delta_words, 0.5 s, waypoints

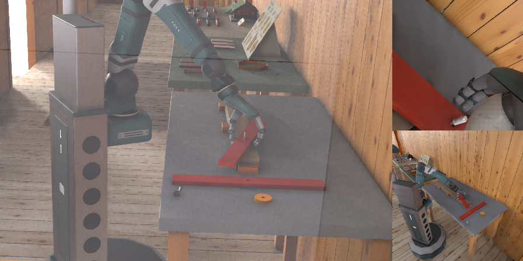R 178 638 1802, -3 99 -15, 90 -4 -43, 65, tips 14 7 124, 21 87 125, 4 88 125. Base. Camera 1509, 2 32 95, 100 -5 0

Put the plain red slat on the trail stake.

R left 10 up 5 near 40 tipnear 4 cw 4 tipright 5 open 1t500498500i500501500m500500500 B500500500
